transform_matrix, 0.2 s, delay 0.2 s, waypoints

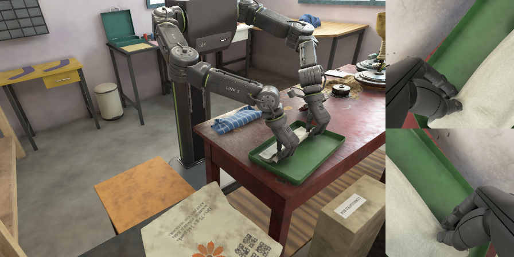R 642 -106 792, -21 -2 -98, 92 32 -20, 0, tips 13 29 105, 18 42 105, 3 41 106, -11 40 103, -24 42 92. L 621 65 793, -21 -3 -98, -97 9 21, 0, tips 14 -32 105, 19 -45 106, 3 -43 105, -11 -41 102, -24 -42 92. Base. Camera 1058 -676 1305, -74 42 -52, 53 84 -7
right matrix: -0.319 0.925 -0.208 0.642 0.947 0.322 -0.023 -0.106 0.045 -0.204 -0.978 0.792; gripper: 0.000; thumb: 0.013 0.029 0.105; index: 0.018 0.042 0.105; middle: 0.003 0.041 0.106; ring: -0.011 0.040 0.103; little: -0.024 0.042 0.092
left matrix: -0.082 -0.974 -0.210 0.621 -0.996 0.090 -0.025 0.065 0.044 0.207 -0.977 0.793; gripper: 0.000; thumb: 0.014 -0.032 0.105; index: 0.019 -0.045 0.106; middle: 0.003 -0.043 0.105; ring: -0.011 -0.041 0.102; little: -0.024 -0.042 0.092
base: 0.000 0.000 0.000

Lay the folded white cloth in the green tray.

right matrix: -0.322 0.925 -0.202 0.647 0.946 0.323 -0.027 -0.105 0.040 -0.200 -0.979 0.778; gripper: 0.025; thumb: 0.013 0.021 0.104; index: 0.018 0.059 0.105; middle: 0.003 0.058 0.105; ring: -0.011 0.057 0.102; little: -0.024 0.060 0.093
left matrix: -0.083 -0.975 -0.206 0.627 -0.996 0.090 -0.024 0.067 0.042 0.203 -0.978 0.780; gripper: 0.026; thumb: 0.013 -0.020 0.104; index: 0.017 -0.058 0.105; middle: 0.004 -0.058 0.105; ring: -0.010 -0.056 0.102; little: -0.024 -0.059 0.093
base: 0.000 0.000 0.001
